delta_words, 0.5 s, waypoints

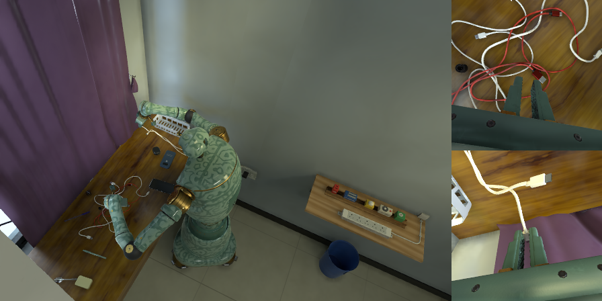R -359 1705 1443, -26 96 13, -43 0 -90, 10. L -407 1793 908, -4 90 43, 99 -1 10, 15. Base. Camera 2120, 10 80 60, 99 -12 0

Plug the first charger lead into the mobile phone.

R right 27 up 11 near 111 ccw 9 tipright 1 close 5 L right 0 B500500500
